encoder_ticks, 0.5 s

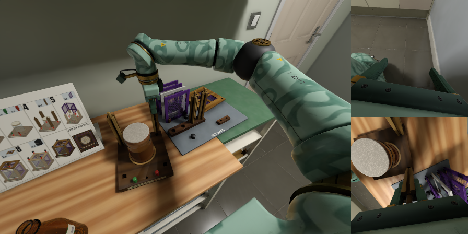R joints 104 27 -94 83 -119 109 -60, 547 -136 1009, 0 0 -100, 99 -16 0, 26. L joints -5 26 -55 40 70 -64 17, -97 336 468, -71 -1 -71, 12 98 -13, 110. Torso joints 311. Base. Head -27 44. Camera 150 -36 1350, 64 -32 -70, -45 -89 0
3236,2355,973,2992,693,3283,1366,26,1991,2339,1425,2505,2844,1323,2244,110,311,0,0,2048,1745,2552

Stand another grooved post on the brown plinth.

3224,2356,973,2994,689,3271,1376,15,1991,2338,1425,2504,2844,1324,2244,110,311,0,0,2048,1745,2552
